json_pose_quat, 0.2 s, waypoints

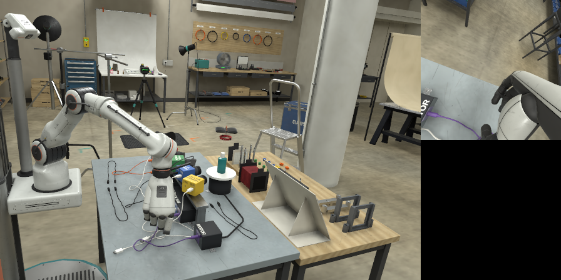R 472 -519 169, 12 42 -90, -24 -87 -43, 31, tips 22 29 162, 23 100 158, 9 62 105, -14 57 94, -30 55 85. Base. Camera 189 -1510 836, 38 87 -31, 92 -38 8
{"arm": {"position": [0.472, -0.519, 0.169], "rotation": [0.220, -0.967, 0.129, -0.031], "gripper": 0.031, "thumb": [0.022, 0.029, 0.162], "index": [0.023, 0.100, 0.158], "middle": [0.009, 0.062, 0.105], "ring": [-0.014, 0.057, 0.094], "little": [-0.030, 0.055, 0.085]}, "base": [0.000, 0.000, 0.000]}

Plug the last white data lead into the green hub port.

{"arm": {"position": [0.469, -0.509, 0.161], "rotation": [0.202, -0.957, 0.207, -0.041], "gripper": 0.021, "thumb": [0.024, 0.037, 0.154], "index": [0.025, 0.092, 0.156], "middle": [0.009, 0.062, 0.106]}}
